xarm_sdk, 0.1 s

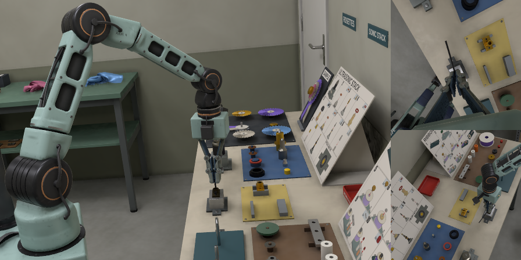R 479 189 81, 0 0 -100, 87 -49 0, 3. Base. Camera 131 -1048 646, 23 92 -31, 96 -27 -10
arm.set_servo_cartesian([479.4, 188.9, 81.2, -179.8, -0.1, 60.8])
arm.set_gripper_position(19)
base.move(0.0, 0.0, 0.0)

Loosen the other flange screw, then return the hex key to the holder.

arm.set_servo_cartesian([478.7, 189.0, 79.5, -179.8, -0.1, 71.5])
arm.set_gripper_position(0)
